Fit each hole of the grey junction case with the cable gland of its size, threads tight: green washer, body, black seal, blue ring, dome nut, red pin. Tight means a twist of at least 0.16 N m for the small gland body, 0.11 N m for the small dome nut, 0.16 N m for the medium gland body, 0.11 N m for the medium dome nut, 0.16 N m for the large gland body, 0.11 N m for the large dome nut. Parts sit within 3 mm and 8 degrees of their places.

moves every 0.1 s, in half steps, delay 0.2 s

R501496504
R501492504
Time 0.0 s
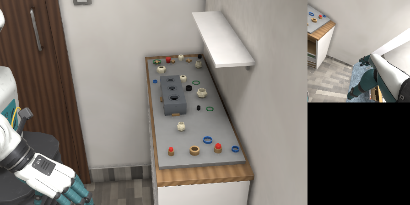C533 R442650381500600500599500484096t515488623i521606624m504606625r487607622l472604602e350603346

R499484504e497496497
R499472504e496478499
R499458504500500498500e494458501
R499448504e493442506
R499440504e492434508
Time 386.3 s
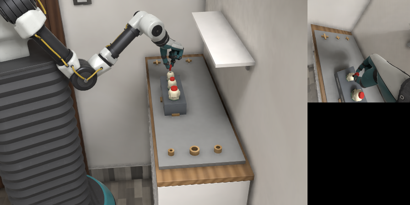C533 R509667576501600500573500568002t515535624i516559625m507545563r490543556l478542551e425655540

hold
R500498502
R502500500
R500504500
R498508500
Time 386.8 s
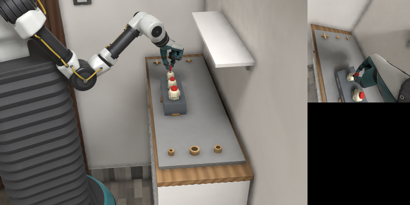C533 R509667576501600500573500568002t515535624i516559625m507545563r490543556l478542551e425655540

R496510501
R496510501
R498510500
R498510500
R498510500
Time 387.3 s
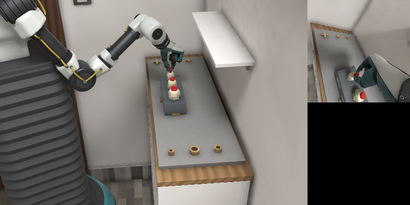C533 R509670576501600500573500568002t515535624i516559625m507545563r490543556l478542551e424656540

R496510501
hold
hold
R498500500t503511497i502490497
Rt501505499i500496499
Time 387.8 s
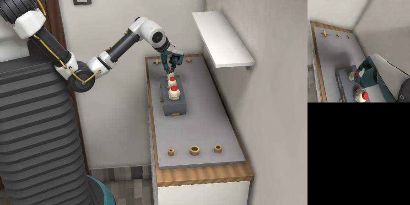C533 R509672576501600500573499568002t515535624i516559625m507545563r490543556l478542551e423656539

Rt500499500i500501500
R499500502t500497500i500502500
Rt500495500i500504500
Rt500493500i499507500m500500502r500499502l500499501
Rt500493500m500499507r500498506l501498505
Rt500496500i499503500m500499505r500499504l500499504
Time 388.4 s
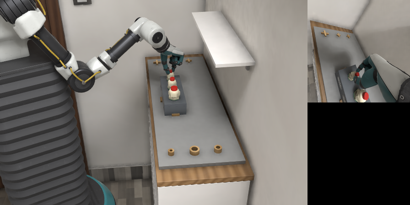C533 R510673576501600500573500568007t515531624i516562626m507545563r490543556l478542551e423656539

Rt500499500m500499507r500497504l501498504
Rt500501500m500500505r500498504l501498503
Rm500500505l501499503
R496482499
R495464497t500498500i500502500r500501502l500500501
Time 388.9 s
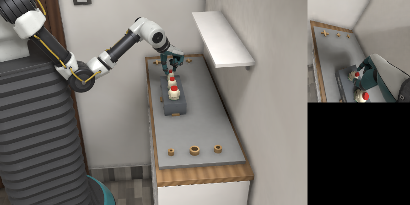C533 R510673576501600500573500568014t515527624i515567626m507544572r490539563l479538557e423656539

R488444482t500492500i500507500l500500501
R477434462
R470436449
R470442449
R474454459
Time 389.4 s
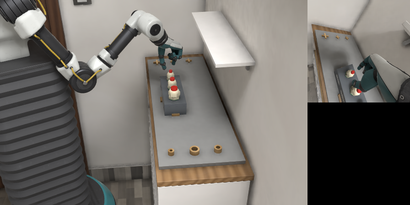C533 R507663571501600500573499568023t515520624i515573626m507544574r490540566l479539559e425656537

R481464472
R486480485
hold
hold
hold
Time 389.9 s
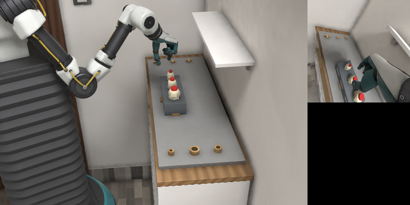C533 R502655563501600500573499568024t515519624i515574626m507544574r490540566l479539559e427656527

hold
hold
R498496500
hold
hold
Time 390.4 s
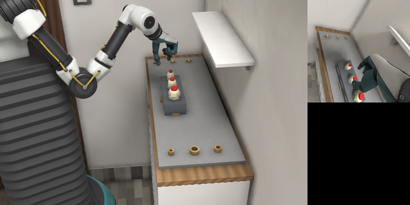C533 R502655563501600500573500568024t515519624i515574626m507544574r490540566l479539559e428656527

hold
hold
hold
hold
hold
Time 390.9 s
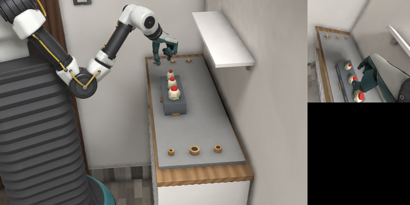C533 R503655563501600500573500568024t515519624i515574626m507544574r490540566l479539559e428656526

done
